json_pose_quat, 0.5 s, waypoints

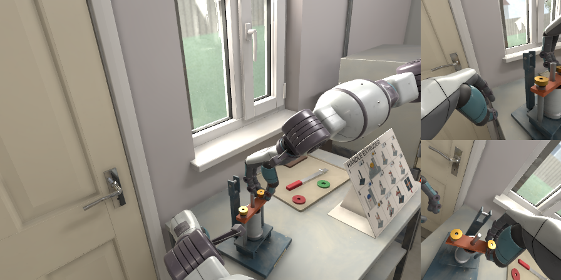R 700 -331 173, 2 -1 -100, 83 -56 2, 14, tips 18 39 152, 33 73 153, 10 73 154. L 833 -164 116, 0 -48 -88, -79 54 -30, 20, tips 22 -38 153, 30 -78 154, 6 -78 155. Base. Camera 575 329 663, 34 -84 -42, -94 -33 -9
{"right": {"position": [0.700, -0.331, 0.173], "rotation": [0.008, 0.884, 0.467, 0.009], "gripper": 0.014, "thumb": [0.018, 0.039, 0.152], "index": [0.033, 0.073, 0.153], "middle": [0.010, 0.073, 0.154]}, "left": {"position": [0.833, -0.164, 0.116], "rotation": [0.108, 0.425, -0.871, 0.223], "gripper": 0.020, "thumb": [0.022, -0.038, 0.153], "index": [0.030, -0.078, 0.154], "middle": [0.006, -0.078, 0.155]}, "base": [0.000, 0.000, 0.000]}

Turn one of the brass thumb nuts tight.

{"right": {"position": [0.700, -0.331, 0.172], "rotation": [0.012, 0.961, 0.278, 0.002], "gripper": 0.000, "thumb": [0.027, 0.074, 0.139], "index": [0.031, 0.061, 0.149], "middle": [0.007, 0.054, 0.145]}, "left": {"middle": [0.005, -0.078, 0.154]}}
